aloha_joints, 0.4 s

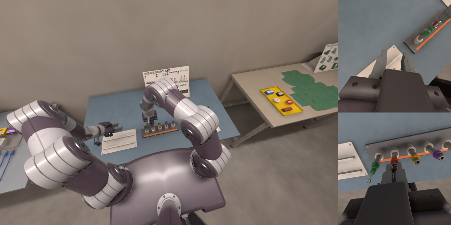R joints -31 37 35 80 1 28 30, 418 24 145, 0 0 -100, 0 -100 0, 11. L joints 34 25 49 95 -96 -42 17, 421 249 179, 43 -52 -74, -76 -65 1, 34. Torso joints 856. Base. Camera 10 -14 890, 53 -12 -84, -23 -97 0
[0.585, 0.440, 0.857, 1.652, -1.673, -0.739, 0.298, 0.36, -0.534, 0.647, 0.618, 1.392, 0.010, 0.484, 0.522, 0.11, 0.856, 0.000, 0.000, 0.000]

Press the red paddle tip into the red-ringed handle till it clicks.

[0.584, 0.444, 0.854, 1.648, -1.676, -0.738, 0.304, 0.36, -0.532, 0.693, 0.625, 1.365, 0.011, 0.459, 0.518, 0.00, 0.855, 0.000, 0.000, 0.000]
